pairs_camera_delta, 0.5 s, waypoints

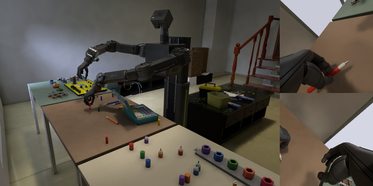R -418 -116 1388, 0 95 31, -77 20 -61, 21, tips 13 22 104, 20 56 105, 5 56 105, -8 34 56, -17 33 50. L -346 75 1300, 0 95 31, 96 -9 26, 7, tips 12 -30 104, 20 -49 105, 6 -50 105, -8 -34 51, -18 -33 46. Base. Camera 517, 0 -95 -31

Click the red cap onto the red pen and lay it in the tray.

R: position x=-97 y=+97 z=+16 rotation rx=+0.2 ry=+29.4 rz=+9.6 grip=-1 thumb thumb_x=+0 thumb_y=+0 thumb_z=+0 index index_x=+0 index_y=+0 index_z=+0 ring ring_x=+0 ring_y=+0 ring_z=+0 little little_x=+0 little_y=+0 little_z=+0 | L: position x=+61 y=-43 z=-128 rotation rx=-0.3 ry=+0.0 rz=-0.2 grip=-7 thumb thumb_x=+2 thumb_y=-14 thumb_z=-5 index index_x=-2 index_y=+8 index_z=-3 middle middle_x=-1 middle_y=+5 middle_z=-3 ring ring_x=+0 ring_y=-1 ring_z=-4 little little_x=+0 little_y=-1 little_z=-3 | base forward=+0 left=+0 turn_left=+0.0
